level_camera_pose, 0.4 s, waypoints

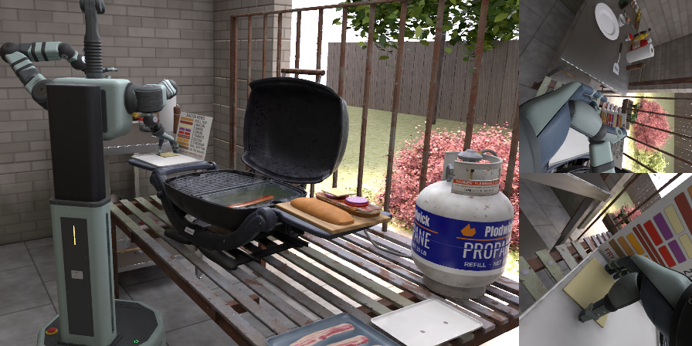R -461 495 2446, 1 100 2, 72 -2 69, 81, tips 13 -10 103, 18 87 104, 3 87 105, -10 83 102. L -683 114 2352, 84 -1 55, 34 -77 -54, 39, tips 12 -4 104, 13 -74 105, 6 -37 62, -8 -34 55. Base. Camera 772, 1 24 97, 100 -2 0
R385624862501600502572498569081t500500500i500500500m500500500r500500500 L329528838584499555534423446039t500500500i500500500m500500500r500500500 B500500500

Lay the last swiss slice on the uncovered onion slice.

R385625862t500495498i500506498m501507498r500511498 L329528838584499555535423446039m500500499
